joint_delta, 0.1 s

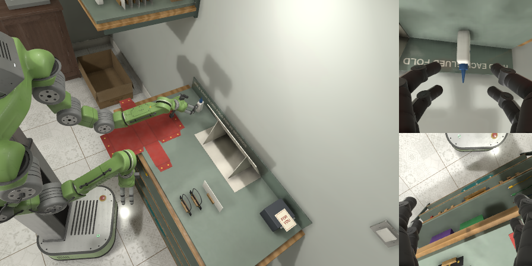R joints -20 -44 92 71 106 164 36, 379 -87 943, 0 0 -100, 0 100 0, 126, tips 18 -74 147, 18 74 147, -18 74 147, -18 -74 147. L joints 12 11 27 71 -8 -69 -40, 701 425 949, 65 53 -54, -63 77 0, 66, tips 18 41 147, 18 -41 146, -18 -41 146, -18 41 146. Torso joints 705. Base. Camera 487 -584 2108, 18 56 -81, 98 -9 15

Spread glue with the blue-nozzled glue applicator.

R500503499497500500500500 L503539469452470537517496t500497500i500503500m500503500r500497500 B500500500
